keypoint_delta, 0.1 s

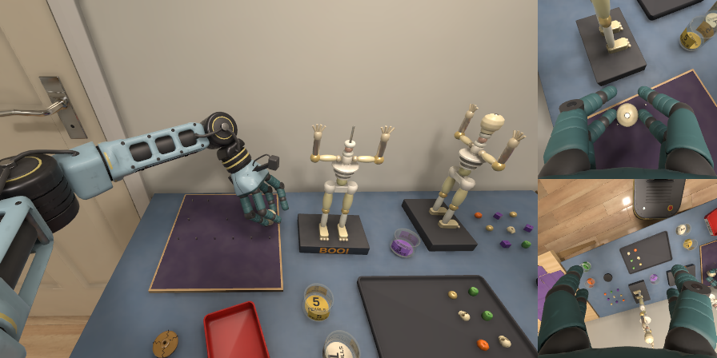R 375 105 126, 0 100 0, -94 0 34, 112, tips 19 -66 131, 19 66 131, -19 66 131, -19 -66 131. L 11 422 425, 53 81 -24, -41 0 -91, 26, tips 19 21 131, 19 -21 131, -19 -23 132, -19 23 132. Base. Head 20 37. Camera 481, 0 61 79, 100 0 0

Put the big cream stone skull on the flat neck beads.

R500500499500500501500500501i500500500m500500500r500500500 L501447500499499496502499504t500500500i500500500m500504499r500496499 B500500500
